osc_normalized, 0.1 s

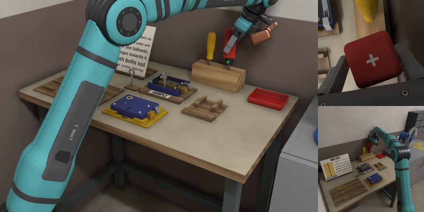R 833 -323 158, 8 43 -90, 99 -9 4, 72. Camera -406 -599 582, 80 36 -47, 41 -91 0

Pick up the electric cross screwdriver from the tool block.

[-0.001, 0.001, 0.002, -0.111, 0.012, 0.029, -0.31]
